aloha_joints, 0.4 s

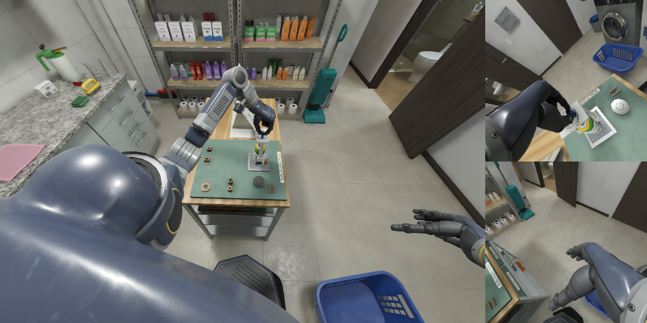R joints 68 34 -47 125 43 -103 61, 436 -262 300, 17 57 -80, 79 -57 -23, 96, tips 15 -12 123, 21 106 124, 4 106 125, -13 107 122, -28 104 102. L joints 37 58 -39 68 69 -95 -55, 573 229 256, 0 0 -100, -39 92 0, 1, tips 15 -35 124, 16 -59 125, 7 -45 63, -10 -43 56, -22 -41 51. Torso joints 736. Head 32 53. Camera 103 33 728, 50 32 -80, 53 -85 -1
[0.652, 1.016, -0.686, 1.194, 1.209, -1.656, -0.961, 0.02, 0.015, -0.035, 0.124, 0.016, -0.059, 0.125, 0.007, -0.045, 0.063, -0.010, -0.043, 0.056, -0.022, -0.041, 0.051, 1.184, 0.602, -0.825, 2.188, 0.746, -1.805, 1.064, 1.00, 0.015, -0.012, 0.123, 0.021, 0.106, 0.124, 0.004, 0.106, 0.125, -0.013, 0.107, 0.122, -0.028, 0.104, 0.102, 0.736, 0.558, 0.929]

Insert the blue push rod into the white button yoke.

[0.655, 0.996, -0.691, 1.192, 1.199, -1.643, -0.977, 0.01, 0.016, -0.046, 0.121, 0.017, -0.049, 0.122, 0.007, -0.045, 0.063, -0.010, -0.043, 0.056, -0.022, -0.041, 0.051, 1.184, 0.601, -0.825, 2.188, 0.746, -1.805, 1.064, 1.00, 0.015, -0.012, 0.123, 0.021, 0.106, 0.124, 0.004, 0.106, 0.125, -0.013, 0.107, 0.122, -0.028, 0.104, 0.102, 0.736, 0.558, 0.929]
